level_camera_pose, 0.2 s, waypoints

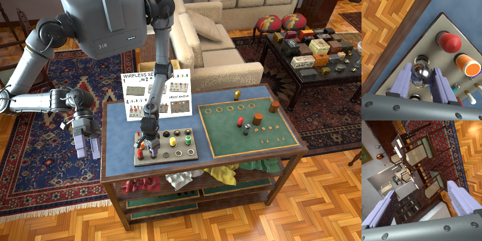R -314 735 488, 23 47 -85, 14 85 51, 94. L -147 1116 772, 1 100 -1, -61 1 79, 39. Base. Camera 2030, 0 75 66, 100 0 0
R422684372523547415514585551094 L463779443501600499439501579039 B500500500

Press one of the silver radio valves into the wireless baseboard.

R422684372523548415515584552094 L463779443501600500439501579054 B499500500
